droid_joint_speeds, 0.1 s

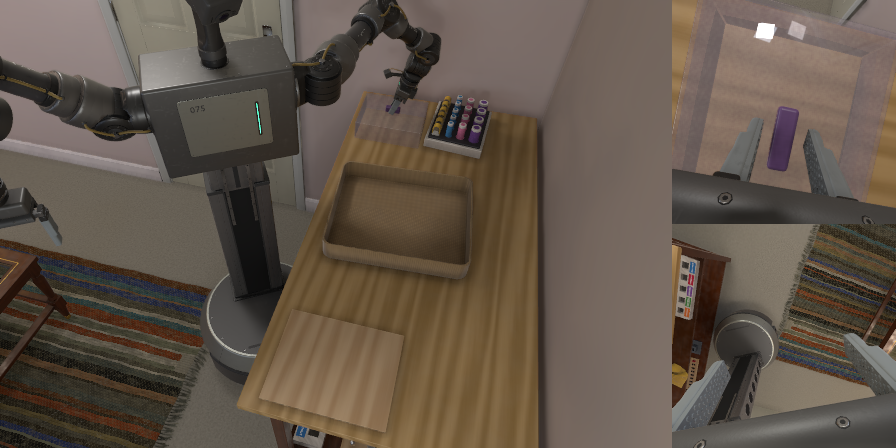R joints -18 139 28 107 -75 44 133, 431 -427 471, 0 0 -100, 0 -100 0, 110. L joints 82 140 -131 73 -67 15 79, -269 633 93, -18 -29 -94, -84 54 0, 40. Torso joints 857. Base. Camera 1152 -30 1194, -63 19 -75, 29 96 1

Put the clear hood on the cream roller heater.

[0.00, 0.01, 0.01, 0.01, 0.00, 0.00, 0.02, 0.00, 0.01, -0.02, -0.02, -0.04, 0.00, 0.01, -0.02, 0.63, 0.000, 0.000, 0.000, 0.00]
